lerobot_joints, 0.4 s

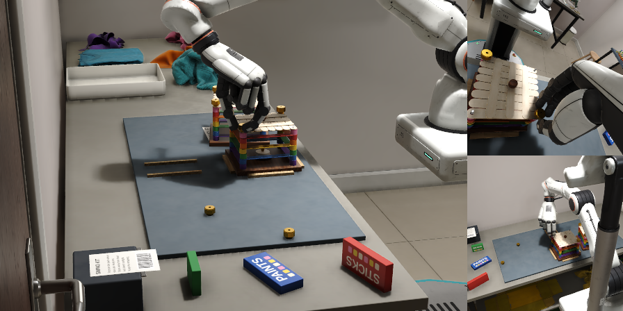R joints 1 47 60 -34 135 156, 623 35 140, 0 0 -100, -89 46 0, 13, tips 14 48 175, 34 86 179, 9 78 176, -14 61 79, -31 59 72. Torso joints 482. Base. Camera 981 1706 711, -18 -92 -36, -98 20 0
{"j1.pos": 0.7, "j2.pos": 46.8, "j3.pos": 60.3, "j4.pos": -33.7, "j5.pos": 134.5, "j6.pos": 156.2, "grip.pos": 9, "thumb_x.pos": 14.3, "thumb_y.pos": 47.6, "thumb_z.pos": 175.1, "index_x.pos": 34.1, "index_y.pos": 85.7, "index_z.pos": 178.6, "middle_x.pos": 8.7, "middle_y.pos": 77.7, "middle_z.pos": 175.8, "ring_x.pos": -14.0, "ring_y.pos": 61.2, "ring_z.pos": 79.4, "little_x.pos": -31.0, "little_y.pos": 59.0, "little_z.pos": 71.8, "t1.pos": 481.6, "forward.pos": 0.0, "left.pos": 0.0, "turn_left.pos": 0.0}

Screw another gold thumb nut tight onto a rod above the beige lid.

{"j1.pos": -7.3, "j2.pos": 46.9, "j3.pos": 60.2, "j4.pos": -59.1, "j5.pos": 141.0, "j6.pos": 118.3, "grip.pos": 21, "thumb_x.pos": 19.9, "thumb_y.pos": 42.6, "thumb_z.pos": 176.2, "index_x.pos": 34.1, "index_y.pos": 90.3, "index_z.pos": 178.4, "middle_x.pos": 9.2, "middle_y.pos": 94.0, "middle_z.pos": 177.5, "ring_x.pos": -13.9, "ring_y.pos": 57.8, "ring_z.pos": 86.4, "little_x.pos": -30.3, "little_y.pos": 55.8, "little_z.pos": 80.4, "t1.pos": 481.7, "forward.pos": 0.0, "left.pos": 0.1, "turn_left.pos": 0.0}
